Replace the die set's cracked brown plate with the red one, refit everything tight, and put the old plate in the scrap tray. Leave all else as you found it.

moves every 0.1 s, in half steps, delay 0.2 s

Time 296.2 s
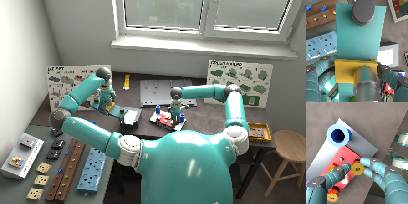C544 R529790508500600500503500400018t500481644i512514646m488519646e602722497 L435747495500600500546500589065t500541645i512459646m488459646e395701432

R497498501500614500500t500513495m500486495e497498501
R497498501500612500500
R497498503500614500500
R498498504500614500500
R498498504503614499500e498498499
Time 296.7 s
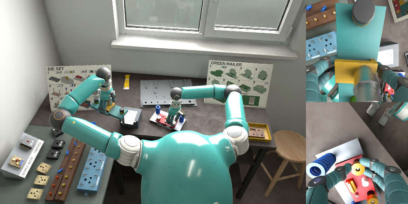C544 R529790507500600499415499447016t500482644i512513645m488518646e602723497 L435747495500600500546500589065t500541645i512459646m488459646e395701432

R499498506503614499500
R499498506500614500500
R501498507500614500500e497500501
R502498505501612498500
R504498506501614498500
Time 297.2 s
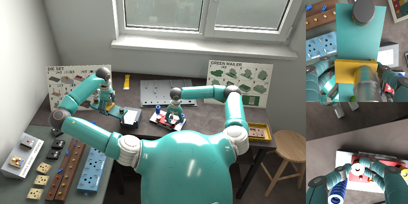C544 R528790507499600499412500547016t500482644i512513645m488518646e602723496 L434747495500600500546500589065t500541645i512459646m488459646e395701432

R504498506501616498500
R505498504501616498500e500500500
R507498503501612498500
R507498503501614498500
R508498501501614498500e503500499
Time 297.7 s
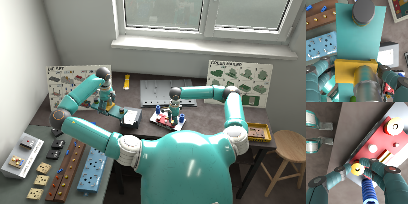C544 R527790508499600499496501600017t500482645i512513645m488518646e601724497 L434747495500600500546500589065t500541645i512459646m488459646e395701432

R506498501501614498500e503498499
R507498499499614497500
R507498499498614499500
R505498498500606500500e504502500
R504498495501568498500
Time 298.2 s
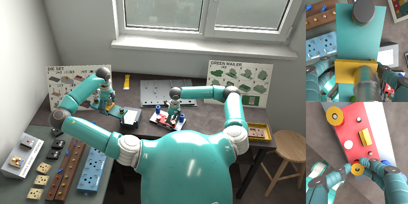C544 R527790509499600500584501554016t500481645i512512645m488517646e602725496 L434747495500600500546500589065t500541645i512459646m488459646e395701432

hold
R502498494498504499500
hold
hold
R501498498500500500500
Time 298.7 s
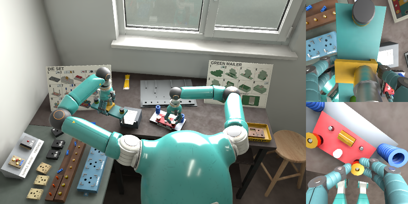C544 R528790509499600500599501516016t500481645i512512645m488517646e602725496 L435747495500600500546500589065t500541645i512459646m488459646e395701432

hold
hold
Rt500514494i500492497m500487496
R501500498500500500500
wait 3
Rm500487496
R502498496500496500500t500506498i500496499m500494498
R502498494500486500500t500499500i500501500m500501500
R502498494500450500500t500499500i500501500m500502500
R502498494500412500500t500498500i500502500m500503500
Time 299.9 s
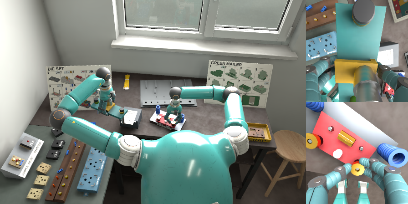C544 R528790509500600500598500518017t500481645i512513646m488518647e602725496 L435747495500600500546500589065t500541645i512459646m488459646e395701432

R502498494499392502500t500498500i500503500m500504500
R502500496501388503500m500503500e504492500
R501500498501386503500i500501499
R501498498500386500500
R503500497500388500500t500501500i500500499
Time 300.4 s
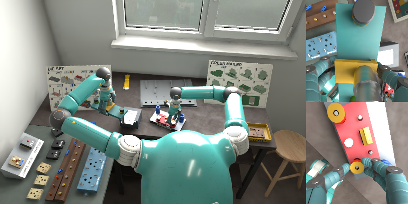C544 R528790508499600500552501585026t500477645i512517646m488522647e602724496 L435747495500600500546500589065t500541645i512459646m488459646e395701432

R503500497500388500500e500492500
R503500499502388501500
R502498501501386503500i500499500
R503498499499386502500i500498500
R504498500500388500500e500494500
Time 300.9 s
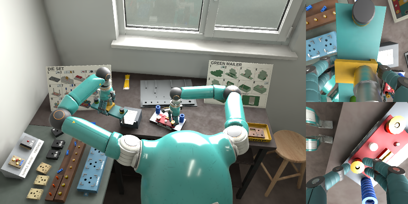C544 R528790508499600500453500588026t500478645i512519645m488522647e602724496 L435747495500600500546500589065t500541645i512459646m488459646e395701432

R504500502500386500500
R502500501500386500500
R503500499502388501500i500497499
R502498501501386503500i500497499e500492500
R501498503500386500500i500497499
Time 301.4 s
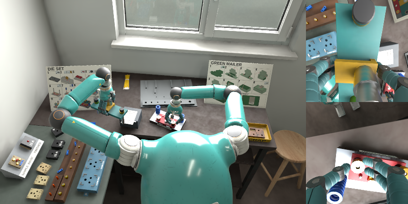C544 R529790508500600499400500504026t500478645i512519646m488522647e602723496 L434747495500600500546500589065t500541645i512459646m488459646e395701432

R501498503500386500500i500496499
R502500501500386500500
R502500501501386503500i500496499e497496501
R500500500501388503500i500496499
R500500500502388501500i500495499
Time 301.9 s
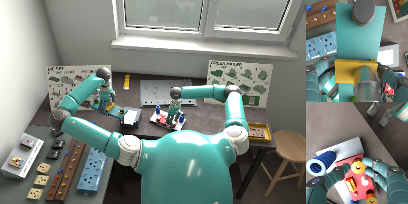C544 R529790508500600499447499415025t500478645i512518646m488522647e602722496 L435747495500600500546500589065t500541645i512459646m488459646e395701432

R500498500500386500500i500496499
R498500499500386500500e497494501
R498500499502388501500
R498498499501388503500
R498498499499386502500i500498499
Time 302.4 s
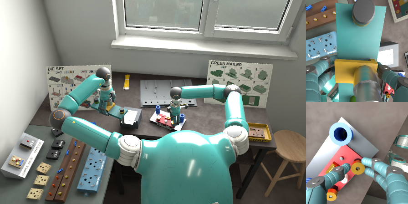C544 R528790509500600500546500411024t500478645i512516646m488522647e602722497 L435747495500600500546500589065t500541645i512459646m488459646e395701432

R500500500500394500500e500494500
R499500497500432500500
hold
R501500498500496500500i500499500
hold
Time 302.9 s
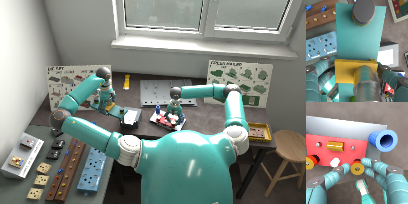C544 R528790509500600499596500473024t500478645i512515645m488522647e601721497 L435747495500600500546500589065t500541645i512459646m488459646e395701432

Ri500500499
Rt500503500i500503501m500496500
R501498498t500504501m500495500
R501498498500502500500i500503502m500495500
R503498499500508500500t500499500i500502501m500495500
R503500499500520500500t500504498i500499500m500498499
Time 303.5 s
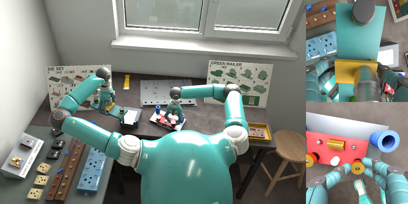C544 R528790508500600499596500472022t500480646i512519646m488519647e601721497 L435747495500600500546500589065t500541645i512459646m488459646e395701432

R503500499500550500500t500510496i500494498m500494498
R502500501500580500500t500515495i500490497m500491497
R502498501500600500500t500516494i500490497m500490496
R503498499501610498500t500516494i500491497m500489496e500496500
R503498499501614498500t500510496i500494498m500492497
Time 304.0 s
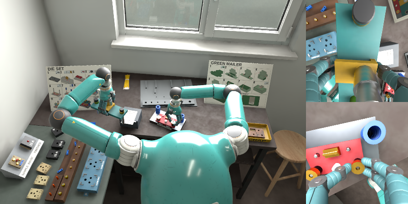C544 R528790509499600499569500427018t500482645i512516646m488518647e602722497 L434747495500600500546500589065t500541645i512459646m488459646e395701432

R503498499500614500500t500511496
R503498499500614500500t500510496
R503500499500614500500e500498500
R501500498500612500500
R501498498500614500500
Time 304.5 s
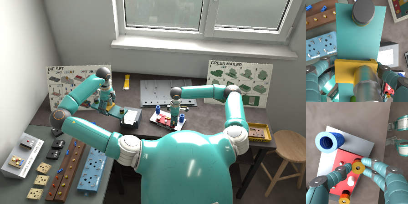C544 R528790508499600500472500404018t500483645i512517646m488518646e602722497 L435747495500600500546500589065t500541645i512459646m488459646e395701432

R501498498500614500500
R501498498500612500500t500511495i500492497m500490496e497498501
R500498500498614499500t500513495i500491497m500489496
R500498500498614499500t500515494i500490497m500488496
R500498500501614498500
